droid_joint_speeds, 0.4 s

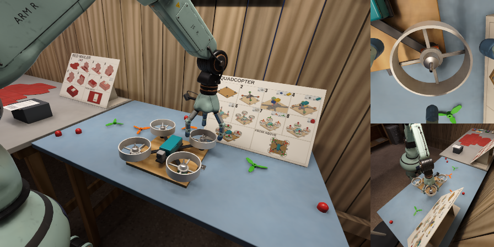R joints 30 32 90 6 49 9, 453 -276 94, 0 -1 -100, 73 -68 1, 117, tips 0 -67 147, 57 33 147, -57 33 147. Torso joints 218. Base. Camera -109 -419 406, 83 33 -45, 40 -92 7

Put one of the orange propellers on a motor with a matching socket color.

[0.00, -0.02, -0.01, 0.00, 0.03, 0.00, 0.18, 0.000, 0.000, 0.000, 0.000, 0.000, 0.000, 0.000, 0.000, 0.000, 0.000, 0.000, 0.000, 0.000]
